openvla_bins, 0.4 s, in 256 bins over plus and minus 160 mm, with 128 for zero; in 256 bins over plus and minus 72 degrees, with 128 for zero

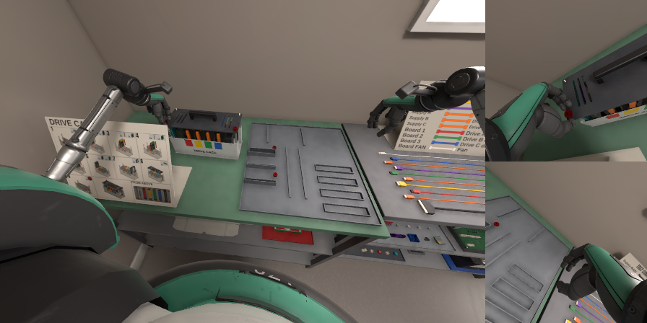R 436 -106 523, 1 65 76, 2 -76 65, 28, tips 15 25 124, 24 68 125, 7 68 125, -10 40 66, -21 39 60. L -309 -164 645, 0 64 77, 6 76 -64, 24, tips 15 -27 124, 24 -67 125, 6 -67 126, -10 -40 63, -21 -40 58. Base. Head 17 49. Camera 571, -1 -64 -77

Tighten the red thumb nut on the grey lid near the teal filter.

128 128 128 128 128 128 73 128 128 128 128 128 128 128 128 128 128 128 128 128 128 128 126 129 129 128 70 58 27 128 122 128 128 134 128 128 134 128 128 128 129 128 128 128 128 128 128 128 128
